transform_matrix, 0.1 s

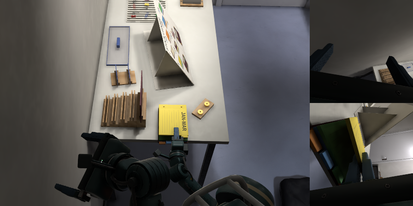R 409 -428 54, 50 -85 -15, 8 -13 99, 5. L 411 91 651, 85 4 -52, 16 -97 17, 110. Base. Camera 99 300 1331, 29 -51 -81, -86 -51 1
right matrix: 0.864 0.077 0.498 0.409 0.504 -0.129 -0.854 -0.428 -0.001 0.989 -0.150 0.054; gripper: 0.005
left matrix: 0.503 0.155 0.850 0.411 0.230 -0.972 0.042 0.091 0.833 0.175 -0.524 0.651; gripper: 0.110
base: 0.000 0.000 0.000

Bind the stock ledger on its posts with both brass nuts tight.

right matrix: 0.864 0.075 0.499 0.409 0.504 -0.127 -0.854 -0.428 -0.001 0.989 -0.148 0.054; gripper: 0.029
